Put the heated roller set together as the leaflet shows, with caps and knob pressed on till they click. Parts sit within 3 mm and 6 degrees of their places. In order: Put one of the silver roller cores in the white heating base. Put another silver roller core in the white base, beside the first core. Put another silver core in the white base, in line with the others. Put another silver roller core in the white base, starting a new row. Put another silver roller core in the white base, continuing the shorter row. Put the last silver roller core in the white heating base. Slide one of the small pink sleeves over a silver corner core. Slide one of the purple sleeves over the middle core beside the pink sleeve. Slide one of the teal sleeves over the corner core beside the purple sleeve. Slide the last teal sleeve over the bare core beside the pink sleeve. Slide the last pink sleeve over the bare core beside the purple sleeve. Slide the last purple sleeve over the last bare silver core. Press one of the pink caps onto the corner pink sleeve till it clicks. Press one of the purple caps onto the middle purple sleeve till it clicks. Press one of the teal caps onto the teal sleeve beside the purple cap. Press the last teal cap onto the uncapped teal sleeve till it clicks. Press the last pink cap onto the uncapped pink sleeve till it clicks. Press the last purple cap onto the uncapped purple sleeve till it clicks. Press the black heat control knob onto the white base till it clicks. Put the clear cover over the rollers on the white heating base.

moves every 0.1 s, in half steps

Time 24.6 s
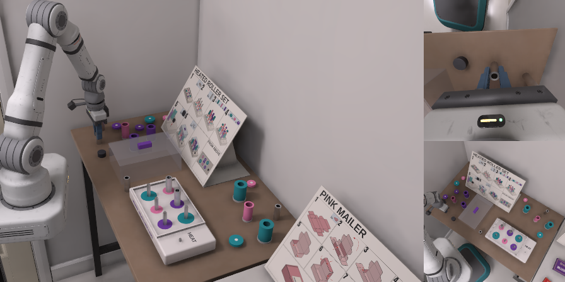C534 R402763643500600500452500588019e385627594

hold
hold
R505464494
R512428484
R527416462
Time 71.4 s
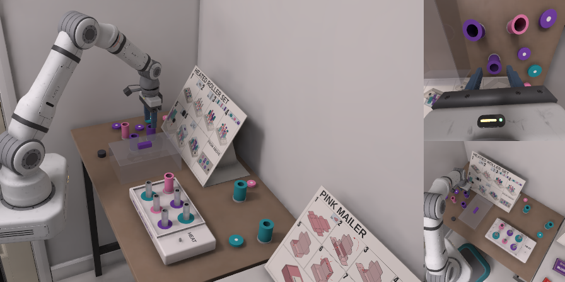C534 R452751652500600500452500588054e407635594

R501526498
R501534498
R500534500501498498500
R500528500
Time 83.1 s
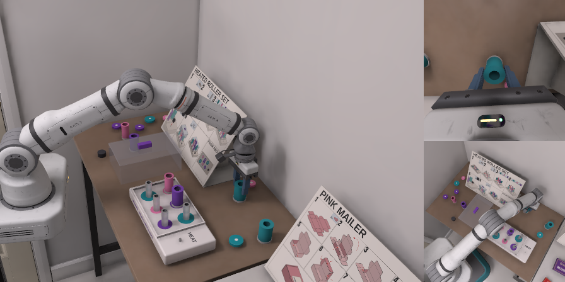C534 R536761568500600500452500588044e453662556

R500500500500500500490
R500500500500500500490
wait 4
R489468491501500498500
R476438482502500497500
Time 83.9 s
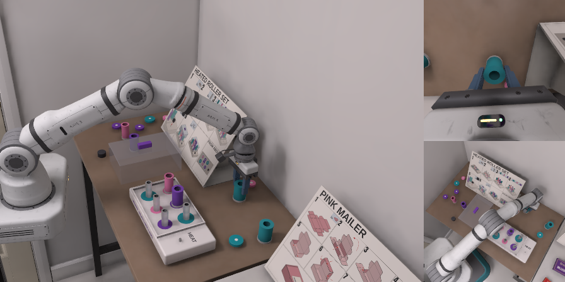C534 R536759568500600500452500588044e452660555

R455426463502502494500
R436434448503502492500
R428442439503502492500
R422448435503502492500
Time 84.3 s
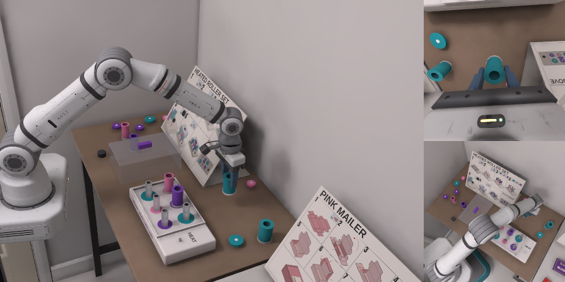C534 R524744557506600503453501588044e438641549

R420456436506502492500
R420460436506502492500
R420462433505502491500
R419464432505502491500
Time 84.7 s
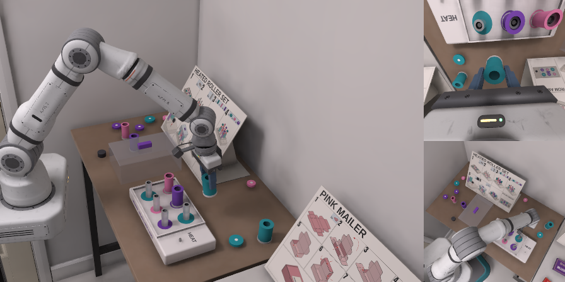C534 R506735543513599507454500589044e420627541

R419468432503502492500
R423476436503502492500
R444492454504502495500
R468506473502502497500
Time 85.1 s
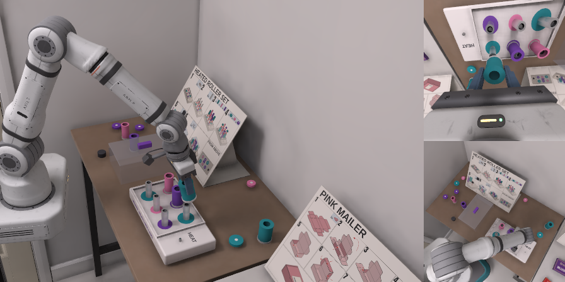C534 R490730529520598510456500590044e405619537

R487512487
R497510498
R500508500
R500506500
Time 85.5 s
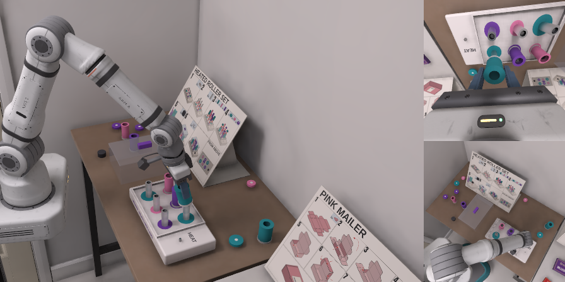C534 R489732528520597510456500590044e404619536

hold
hold
hold
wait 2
R502508501
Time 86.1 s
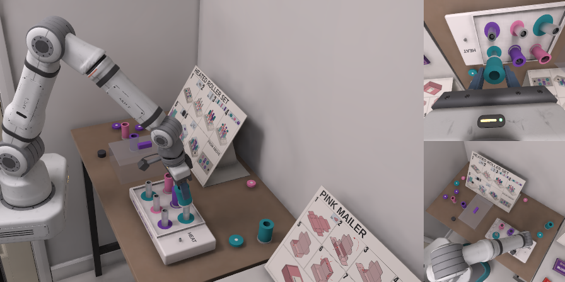C534 R489733528520597510456500590044e404619536

R500516503
R502514501
R502506501
R503502502
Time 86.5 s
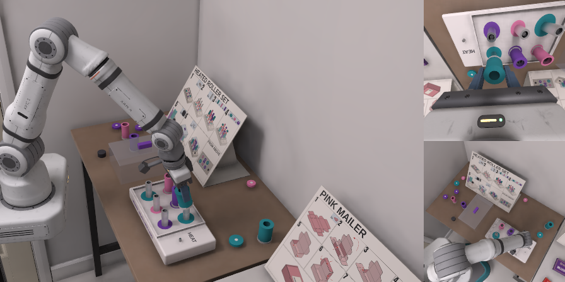C534 R489735528520597510456500590044e406620536

R506502502499500502500
R506504502498500503500
R503506502495500506500
R504508501493500512500
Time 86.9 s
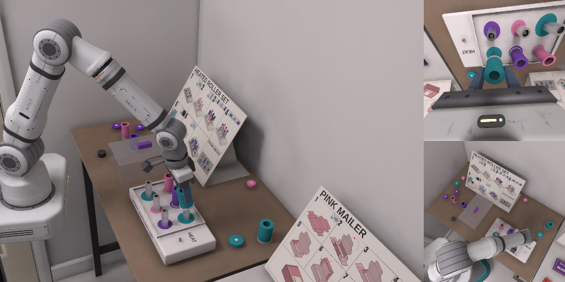C534 R490737529516598507456501590044e408621536

R504510501491500518500
R506516502493500519500
R505524504492500517500
R503534502493500512500
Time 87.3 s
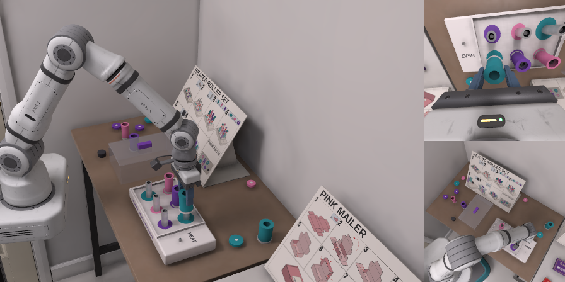C534 R491741529503600501456500590044e416624537

R503540502495500509500
R502538501
R500532500
R498520499
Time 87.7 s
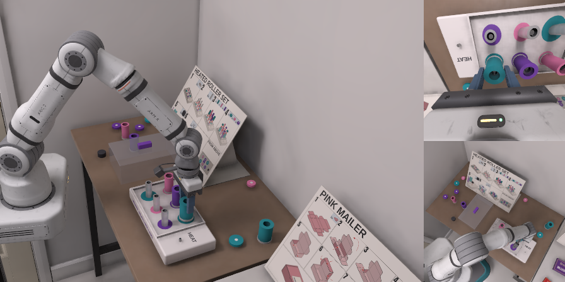C534 R492749529500600500456500590044e422628537

R498510499
R500504500
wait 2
R500500500500500500512
hold
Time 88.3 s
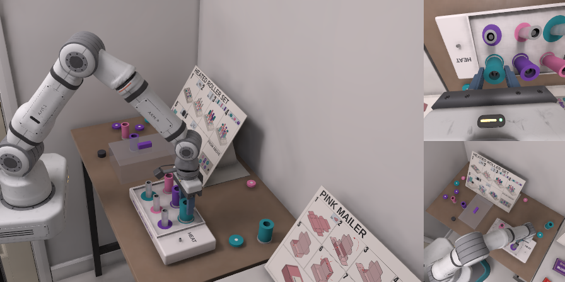C534 R492749529500600500456500590044e423629537

hold
hold
R500500500
hold
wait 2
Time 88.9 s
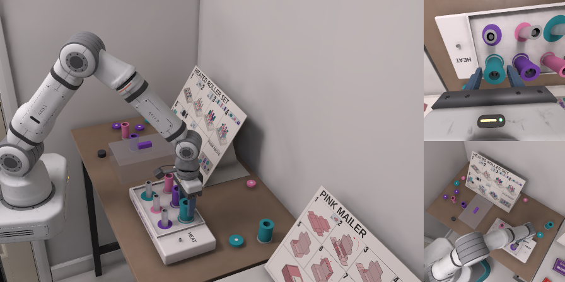C534 R492750529500600500456500590056e423629537

R500464500
R508432499500500500505
R535432494501498498500
R566456490502498497500
